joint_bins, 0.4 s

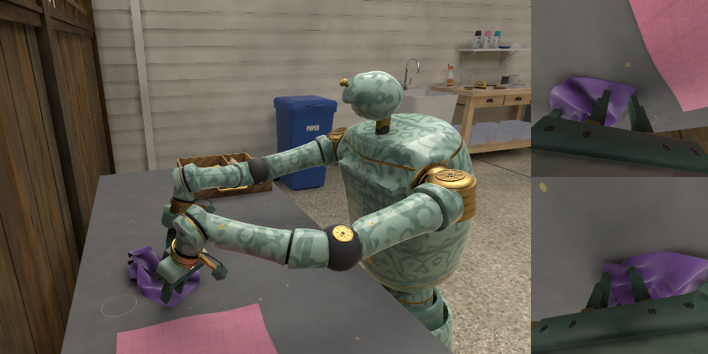R joints 91 10 -58 56 88 -104 45, 731 -88 22, 28 13 -95, -42 91 0, 32. L joints 96 13 -65 47 101 -89 6, 751 97 25, 26 -32 -91, 77 64 0, 32. Torso joints 162. Base. Camera 781 855 563, -30 -89 -33, -95 32 0

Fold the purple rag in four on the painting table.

128 128 128 128 126 130 128 75 128 127 128 126 127 129 127 74 128 128 128 128
